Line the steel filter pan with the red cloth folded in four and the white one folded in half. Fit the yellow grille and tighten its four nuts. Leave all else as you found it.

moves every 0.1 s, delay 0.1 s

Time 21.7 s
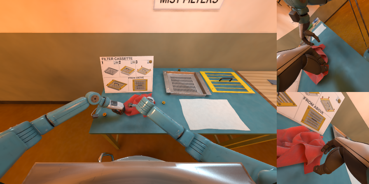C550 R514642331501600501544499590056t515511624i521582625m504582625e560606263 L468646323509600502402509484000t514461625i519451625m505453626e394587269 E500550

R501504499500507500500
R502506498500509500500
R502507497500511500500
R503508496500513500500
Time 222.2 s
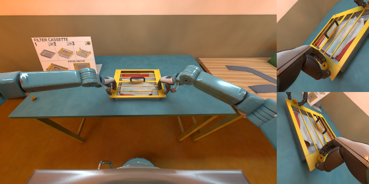C550 R539615349500600500441500581033t515523624i524571626m506571626e605568279 L455615348500600499482499402033t516477624i524428625m507429625e389545287 E500550

R501499501500454500500 L499500501501453500500
R499500500500453500500 L499500500500453500500e532509519
R499500499500451500500 L499500500500452500500
R499500499500450500500 L500500500500450500500e541509518
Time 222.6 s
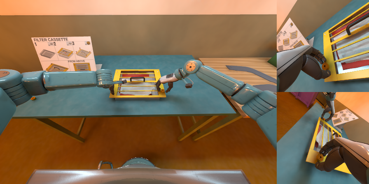C550 R539615349500600500403500526033t515523624i524571626m506571626e602564284 L455615349501600500549500413034t516477624i524428625m507429625e400549294 E500550

R499499499500455500500 L501501499499455501500
R499499499500474500500 L501500499499474501500
R500500500500491500500 L500501499
hold
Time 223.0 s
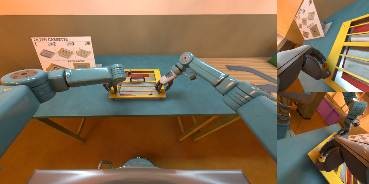C550 R539615348499600500403499475033t515523624i524571626m506571626e588562293 L455615348500600500585500448034t516477624i524428625m507429625e414553299 E500550

R500501500
R500501500
hold
L500500501
hold
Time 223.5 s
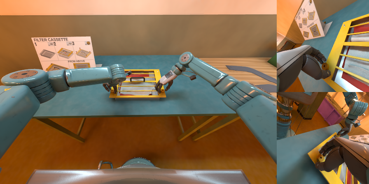C550 R539615349500600500403500475033t515523624i524571626m506571626e588562293 L455615348500600500585500447034t516477624i524428625m507429625e414553299 E500550

L500500501
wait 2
Rt500501500i500498500m501499500 Lt500499500i500501500m500501500
Rt500505500i500494500m501495500 Lt500495500i500505500m500505500
Rm500495500 Li500505500
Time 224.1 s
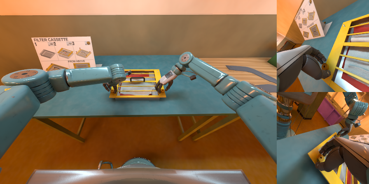C550 R539615349500600500403500475033t515523624i524570626m506571626e588562293 L455615349500600500585500447033t516477624i524429625m507429625e414553299 E500550

Rt500504500i500494500m500494500 Lt499495500i500505500m500505500
Rt500504500i500494500m500494500 Lt499500500i500505500m500505500
Rt500504500i500494500m500494500 Li500505500m500505500
Rt500501500i500498499m500499499 Li500506500m500505500
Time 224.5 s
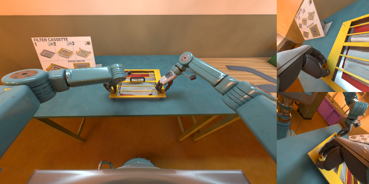C550 R539615349500600500403500475021t515528624i524564626m507564626e588562293 L455615349500600500585500447023t515474625i524435626m507435625e414553299 E500550

Rt500508498i499495498m500496498 Li500506500m500501500
Rt501516495i499492497m499493496 Li500506500
Rt502520494i498490497m499491496 Lt500494499i500502499m499504499
Rt502518494 Lt501487497i499504498m499507497
